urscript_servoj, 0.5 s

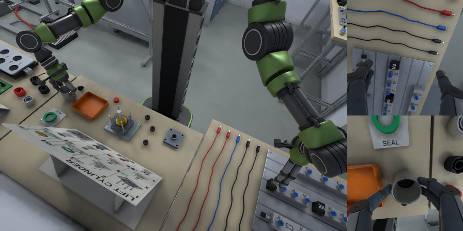R joints 27 1 80 36 -95 68, 428 -326 46, 0 -3 -100, -11 -99 3, 49, tips 0 -33 145, 12 33 146, -12 34 147. L joints 41 33 51 -27 -113 -45, 442 593 140, 0 0 -100, -100 0 0, 126, tips 0 75 145, 12 -74 147, -12 -74 147. Torso joints 845. Base. Camera 807 267 726, -56 -12 -82, -35 93 10
servoj([0.4661, 0.0219, 1.3914, 0.6266, -1.6605, 1.1857]) # right
rq_move(156) # right
set_thumb([0.000, -0.033, 0.145]) # right
set_index([0.012, 0.033, 0.146]) # right
set_middle([-0.012, 0.034, 0.147]) # right
servoj([0.7129, 0.5682, 0.8862, -0.4740, -1.9766, -0.7849]) # left
rq_move(0) # left
set_thumb([0.000, 0.075, 0.145]) # left
set_index([0.012, -0.074, 0.147]) # left
set_middle([-0.012, -0.074, 0.147]) # left
set_torso([0.845])
set_base([0.000, 0.000, 0.0000])

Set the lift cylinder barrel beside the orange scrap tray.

servoj([0.4677, 0.0093, 1.4662, 0.6324, -1.7121, 1.2215]) # right
rq_move(127) # right
set_thumb([0.000, -0.040, 0.145]) # right
set_index([0.012, 0.040, 0.147]) # right
set_middle([-0.012, 0.040, 0.147]) # right
servoj([0.7131, 0.5677, 0.8871, -0.4741, -1.9769, -0.7852]) # left
set_base([0.000, 0.000, 0.0004])
